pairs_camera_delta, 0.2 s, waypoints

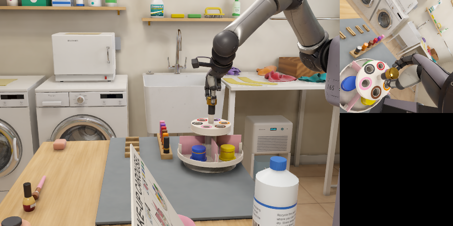R 129 -44 1181, -1 97 25, -10 -25 96, 36, tips 14 14 105, 20 63 105, 4 63 105, -9 35 48. Base. Camera 486, 1 -97 -26

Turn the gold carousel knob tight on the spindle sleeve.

position x=+1 y=-1 z=+0 rotation rx=+0.2 ry=-33.6 rz=-8.9 grip=+1 thumb thumb_x=-1 thumb_y=+0 thumb_z=+0 index index_x=+0 index_y=+0 index_z=+0 middle middle_x=+1 middle_y=+1 middle_z=+0 ring ring_x=+0 ring_y=-1 ring_z=+5 | base forward=+0 left=+0 turn_left=+0.0
